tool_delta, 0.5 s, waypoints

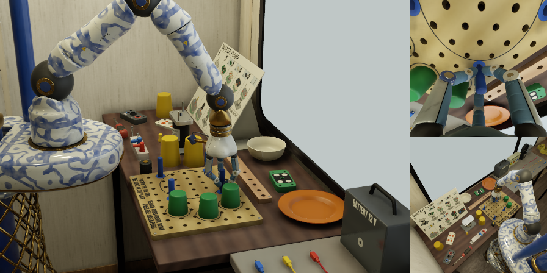R 51 750 1472, 3 100 2, 84 -4 54, 9, tips 0 -10 145, 13 8 145, -11 7 145. Base. Camera 799, 0 38 92, 100 0 0

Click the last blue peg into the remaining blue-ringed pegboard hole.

R500500506500500500513t500525483i469482475m531481473 B500500500
